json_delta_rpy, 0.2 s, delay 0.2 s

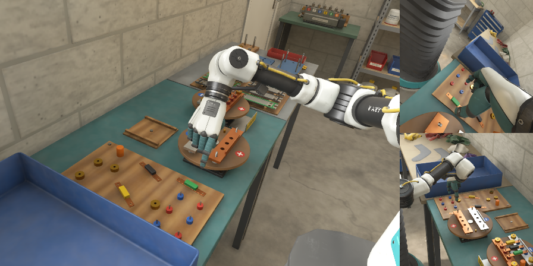R 361 -359 131, 0 0 -100, 1 100 0, 48, tips 15 4 125, 15 90 127, 6 44 74, -10 40 66, -21 39 59. Base. Camera 252 235 598, 19 -81 -56, -95 -30 12

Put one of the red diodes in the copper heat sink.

{"arm": {"position": {"x": -3.9, "y": 23.7, "z": -27.9}, "rotation": {"roll": 0.1, "pitch": 0.1, "yaw": 0.5}, "grip": 0.28, "thumb": {"thumb_x": -0.1, "thumb_y": 4.9, "thumb_z": 0.0}, "index": {"index_x": 0.0, "index_y": -6.7, "index_z": -0.1}}}
